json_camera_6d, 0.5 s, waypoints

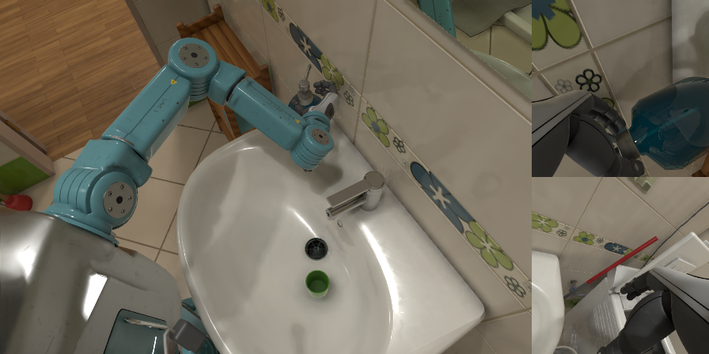R 32 281 381, 13 46 88, 95 20 -24, 96, tips 15 -12 123, 21 106 124, 4 106 125. L 102 -199 888, -42 -50 75, -85 51 -14, 51, tips 15 -14 125, 21 -80 126, 4 -80 126. Camera 1712, -13 -46 -88
{"right": {"position": [0.032, 0.281, 0.381], "rotation": [0.286, -0.867, 0.408, 0.949, 0.198, -0.243], "gripper": 0.096, "thumb": [0.015, -0.012, 0.123], "index": [0.021, 0.106, 0.124], "middle": [0.004, 0.106, 0.125]}, "left": {"position": [0.102, -0.199, 0.888], "rotation": [0.311, 0.699, 0.644, -0.851, 0.506, -0.138], "gripper": 0.051, "thumb": [0.015, -0.014, 0.125], "index": [0.021, -0.080, 0.126], "middle": [0.004, -0.080, 0.126]}}

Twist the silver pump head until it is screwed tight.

{"right": {"position": [0.032, 0.281, 0.381], "rotation": [0.285, -0.867, 0.408, 0.950, 0.198, -0.243], "gripper": 0.096, "thumb": [0.015, -0.012, 0.123], "index": [0.021, 0.106, 0.124], "middle": [0.004, 0.106, 0.125]}, "left": {"position": [0.098, -0.195, 0.886], "rotation": [0.325, 0.690, 0.647, -0.829, 0.538, -0.157], "gripper": 0.040, "thumb": [0.015, -0.020, 0.125], "index": [0.021, -0.074, 0.126], "middle": [0.004, -0.073, 0.126]}}
